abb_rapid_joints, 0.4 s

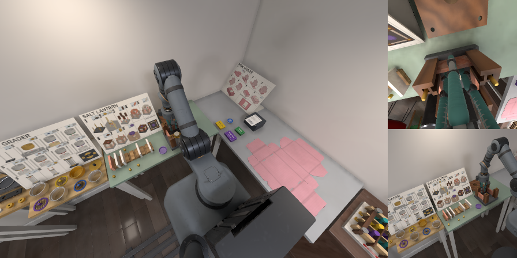R joints 1 4 47 109 -8 28 -42, 579 -39 69, 1 -1 -100, 50 -87 1, 30. Torso joints 875. Base. Camera 3 131 839, 50 -31 -81, -52 -85 0
MoveAbsJ [1.0,4.4,46.9,108.7,-7.9,27.8,-41.7], vmax, fine, tool0;
g_MoveTo 29.8;
Set_torso [874.6];
Set_base [0.0,0.0,0.0];

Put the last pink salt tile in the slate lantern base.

MoveAbsJ [1.2,4.3,45.1,109.3,-8.2,29.1,-42.1], vmax, fine, tool0;
Set_base [0.0,-0.1,0.0];
